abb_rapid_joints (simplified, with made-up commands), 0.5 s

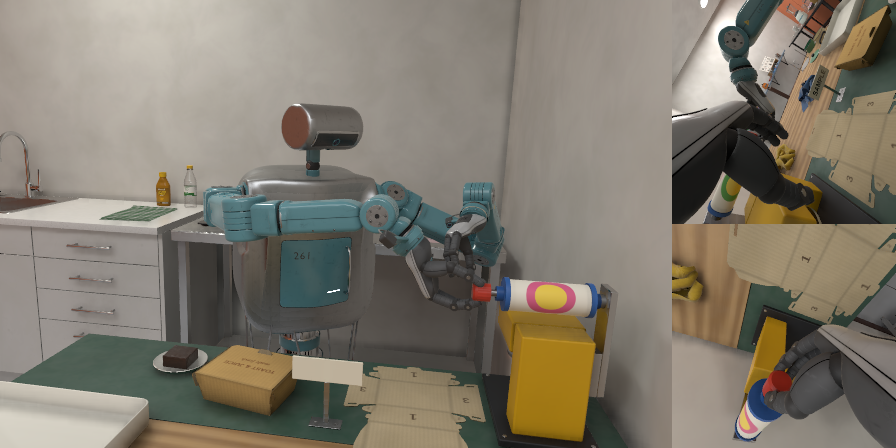R joints 105 4 -85 61 -90 47 23, 686 120 265, 72 68 -10, -27 14 -95, 24, tips 15 27 124, 22 65 125, 4 66 125. L joints 51 55 -15 126 78 -73 -16, 500 221 239, 42 -8 -91, -46 84 -29, 70, tips 15 -4 124, 21 -89 126, 4 -89 125. Torso joints 236. Base. Camera 1397 -414 545, -92 34 -19, 34 94 3
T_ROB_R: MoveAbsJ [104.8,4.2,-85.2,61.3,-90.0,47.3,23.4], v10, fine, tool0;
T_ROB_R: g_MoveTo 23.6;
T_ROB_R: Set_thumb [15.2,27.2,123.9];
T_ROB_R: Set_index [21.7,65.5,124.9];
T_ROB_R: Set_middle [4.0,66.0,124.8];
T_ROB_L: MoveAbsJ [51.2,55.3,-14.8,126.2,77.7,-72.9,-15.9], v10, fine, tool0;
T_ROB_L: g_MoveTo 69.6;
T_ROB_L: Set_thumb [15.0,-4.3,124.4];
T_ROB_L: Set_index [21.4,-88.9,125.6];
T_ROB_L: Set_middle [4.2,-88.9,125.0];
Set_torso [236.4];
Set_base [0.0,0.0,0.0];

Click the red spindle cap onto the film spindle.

T_ROB_R: MoveAbsJ [104.4,-1.8,-84.1,51.9,-88.2,47.9,18.6], v80, fine, tool0;
T_ROB_R: g_MoveTo 8.3;
T_ROB_R: Set_thumb [17.4,53.1,115.1];
T_ROB_R: Set_index [20.4,48.3,119.0];
T_ROB_R: Set_middle [4.6,55.6,120.9];
T_ROB_L: MoveAbsJ [50.8,55.4,-14.6,125.7,78.0,-72.6,-16.5], v10, fine, tool0;
T_ROB_L: g_MoveTo 69.8;
T_ROB_L: Set_thumb [15.0,-4.6,124.4];
T_ROB_L: Set_index [21.3,-89.1,125.6];
Set_base [-0.2,-0.2,-0.1];
